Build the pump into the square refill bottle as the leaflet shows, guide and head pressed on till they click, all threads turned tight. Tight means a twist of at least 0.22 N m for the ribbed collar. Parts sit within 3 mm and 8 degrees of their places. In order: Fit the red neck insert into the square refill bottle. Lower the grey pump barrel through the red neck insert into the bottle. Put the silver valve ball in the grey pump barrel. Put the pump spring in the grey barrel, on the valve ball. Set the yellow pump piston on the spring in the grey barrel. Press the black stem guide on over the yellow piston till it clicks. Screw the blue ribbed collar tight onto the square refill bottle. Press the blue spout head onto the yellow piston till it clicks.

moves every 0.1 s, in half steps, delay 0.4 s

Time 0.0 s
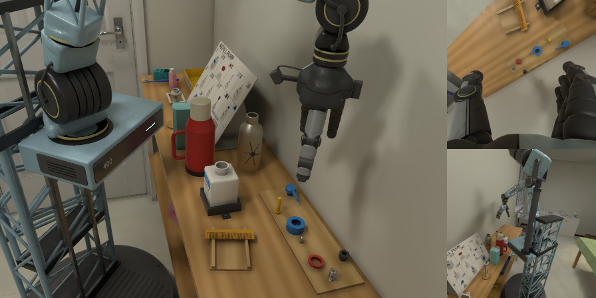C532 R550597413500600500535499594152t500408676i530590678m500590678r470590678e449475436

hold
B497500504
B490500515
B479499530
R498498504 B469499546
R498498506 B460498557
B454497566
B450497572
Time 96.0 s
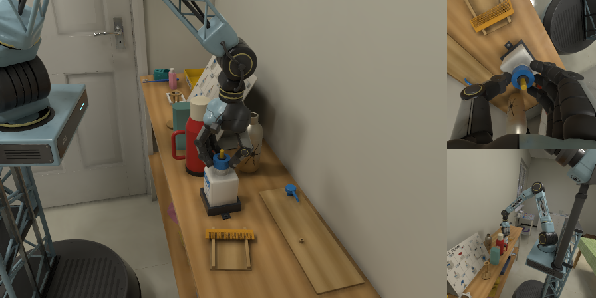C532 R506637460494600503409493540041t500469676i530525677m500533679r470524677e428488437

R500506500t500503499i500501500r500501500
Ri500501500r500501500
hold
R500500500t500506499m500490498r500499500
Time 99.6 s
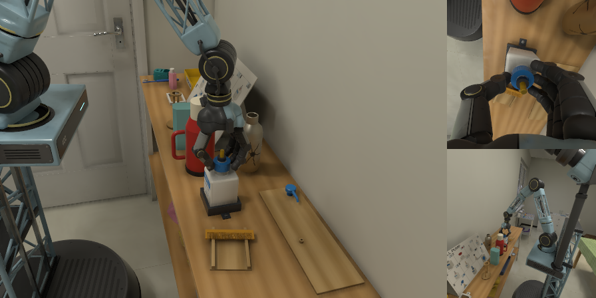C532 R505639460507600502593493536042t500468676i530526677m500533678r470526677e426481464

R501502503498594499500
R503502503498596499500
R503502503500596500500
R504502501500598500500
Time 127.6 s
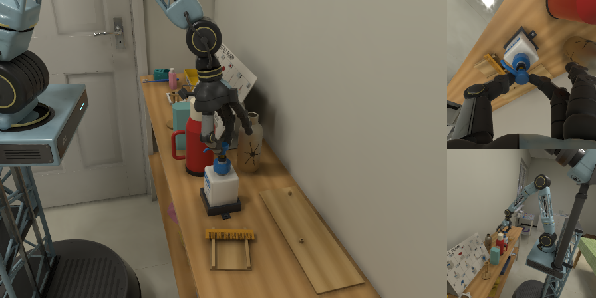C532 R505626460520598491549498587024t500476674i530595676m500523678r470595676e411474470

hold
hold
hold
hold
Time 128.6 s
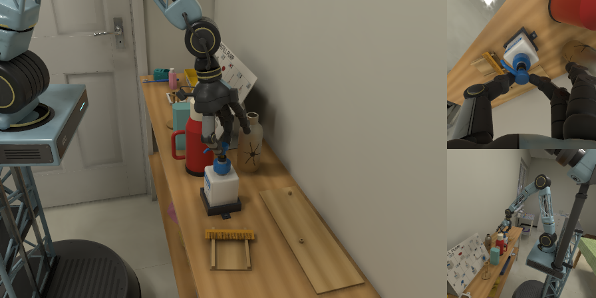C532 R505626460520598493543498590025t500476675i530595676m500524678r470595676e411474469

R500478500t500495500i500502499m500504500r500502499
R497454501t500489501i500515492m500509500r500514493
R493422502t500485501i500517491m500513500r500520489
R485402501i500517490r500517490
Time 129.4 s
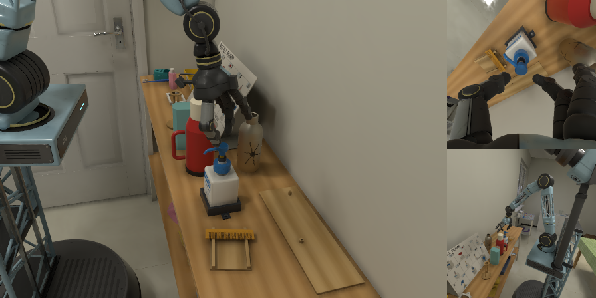C532 R504615460520598493543498590049t500463675i530608669m500536678r470609669e404472469

R461454502
R474470501r500501499
R487486501
hold
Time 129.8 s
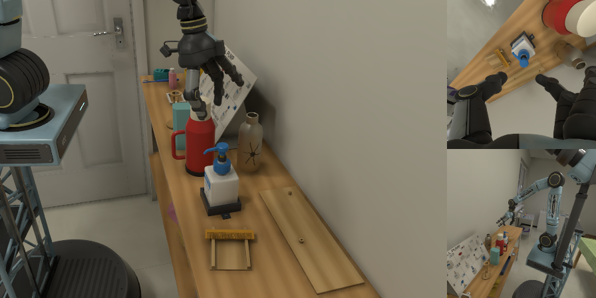C532 R496598461521598493543497590058t500459676i530622659m500540678r470623659e384468472

hold
hold
R513516499502498501500t500503500m500497500
R529536496502494501500t500505500m500495500
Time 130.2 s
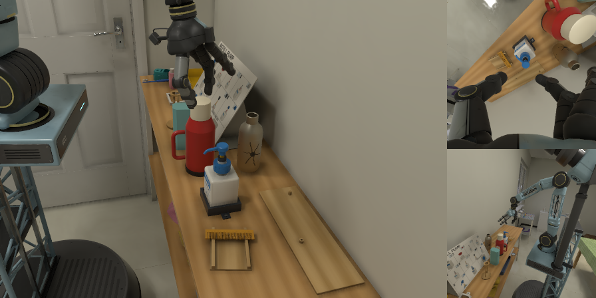C532 R490591461520598493543498590058t500458676i530624657m500540678r470625657e374468473

R549564495502488501500
R560580494500486500500t500501500m500499500
R557594496501486498500t500508498i500498502m500488497r500497503
R548600497501488498500t500501500i500501500m500499500r500500499
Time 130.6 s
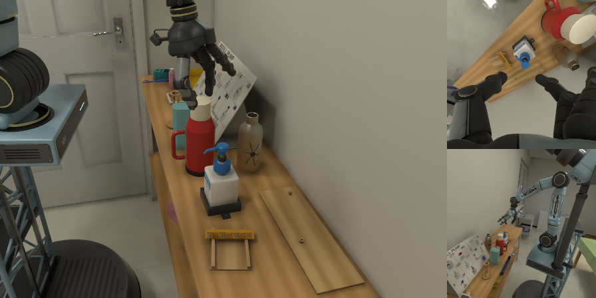C532 R491593461520598494542497591056t500459676i530624657m500539678r470625657e375468473

R530594498501492498500t500505499i500500501m500493499r500499501
R515582499t500499501i500501499m500504501r500501499
R504562500r500504496
R498542499i500501499r500503497
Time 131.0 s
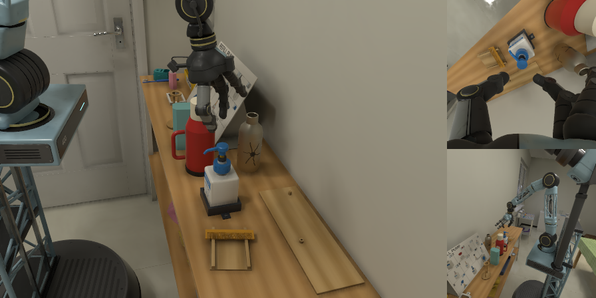C532 R502609460520598496534497594044t500464675i530624658m500531677r470624658e394470470

R497520501i500504496r500503497
hold
hold
hold
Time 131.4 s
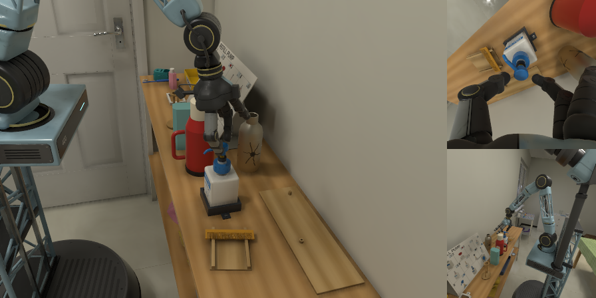C532 R505624460520598497532497595044t500465675i530622659m500532677r470623659e409474468

hold
Rt500503500i500503497m500498500r500503497
Rt500505500m500496500
hold
Rt500505500i500503497m500496500r500503497
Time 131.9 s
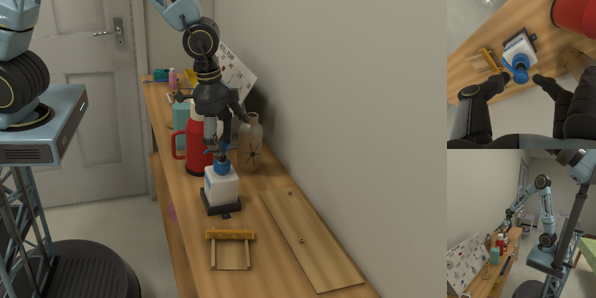C532 R505626460521598497532497595046t500464676i530622659m500533678r470622659e410474468

Rt500505500m500496500
Rt500505500m500496500
Rt500505500m500496500
Rt500505500m500496500
Rt500499500
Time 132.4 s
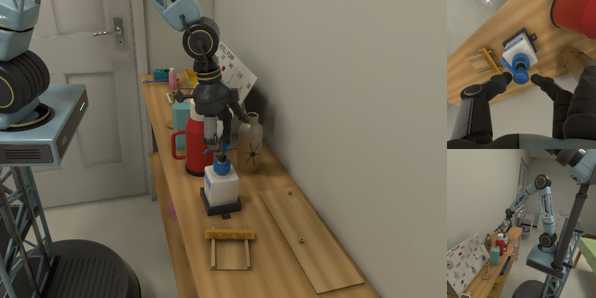C532 R505626460521598497532497595037t500469676i530621660m500529678r470621660e410474468

Rt500502499i500503497m500497499r500503497
R500500500500504500500t500505498i500500499m500493498r500499500
R500500500500510500500i500495504m500493498r500495504
R499500502500514500500t500506498i500493505m500492498r500493505
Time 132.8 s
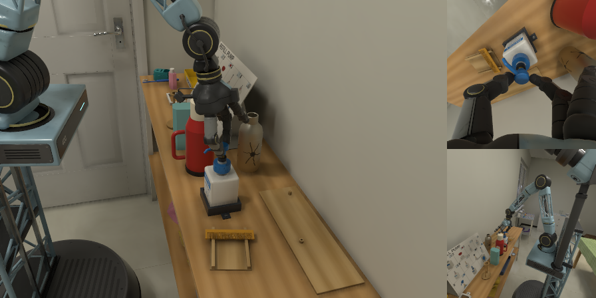C532 R505626460521598497532497595030t500473676i530621661m500526678r470621660e410474468

R499500502500514500500i500494504r500494504
Ri500496503r500496503
hold
Ri500502499r500502499
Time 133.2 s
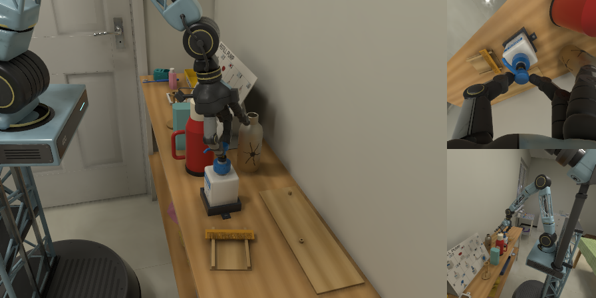C532 R505626460521598496536496593028t500474675i530615665m500525678r470615665e411474468

hold
hold
hold
R500498500500502500500t500503499m500496499
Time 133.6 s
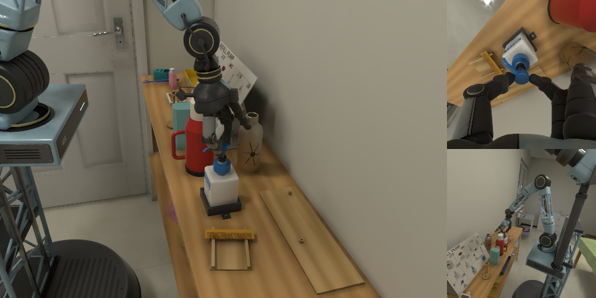C532 R505626460520598495540497591028t500474675i530608670m500525678r470608670e411474469

Rt500500499m500499500
Rt500499500m500501500
Rt500499500
Rt500499500m500501500
